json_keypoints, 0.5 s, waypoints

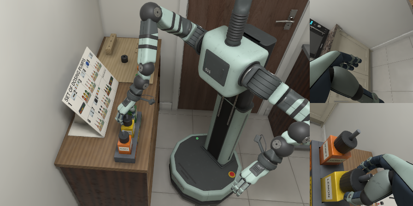R 533 -115 152, -1 -1 -100, 100 2 -1, 49, tips 13 8 104, 20 70 106, 5 70 106, -8 35 51. L 341 419 192, 1 1 -100, -100 5 -1, 81, tips 13 10 103, 18 -89 104, 3 -89 105, -11 -90 102. Base. Camera 849 584 1067, -38 -57 -73, -83 56 0
{"right": {"points": [533.9, -113.6, 272.4, 498.5, -115.4, 152.5, 567.9, -113.8, 152.2], "thumb": [12.6, 8.0, 104.4], "index": [20.0, 70.0, 105.6], "middle": [5.1, 70.0, 105.5], "ring": [-8.2, 34.8, 51.4]}, "left": {"points": [339.8, 418.2, 312.4, 290.6, 421.8, 192.0, 391.1, 416.5, 192.8], "thumb": [12.6, 10.3, 103.3], "index": [17.7, -89.0, 104.3], "middle": [3.3, -89.5, 105.3], "ring": [-10.6, -90.1, 102.1]}, "base": [0.0, 0.0, 0.000]}

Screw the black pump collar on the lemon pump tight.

{"right": {"points": [534.3, -114.1, 273.2, 517.3, -148.3, 153.3, 550.8, -80.4, 153.1], "thumb": [12.7, 4.9, 104.3], "index": [20.0, 72.8, 105.5], "middle": [5.1, 73.3, 105.5], "ring": [-8.1, 33.7, 54.9]}, "left": {"points": [340.1, 417.8, 312.3, 290.8, 421.5, 192.0, 391.3, 416.3, 192.7]}, "base": [0.0, -0.1, -0.001]}
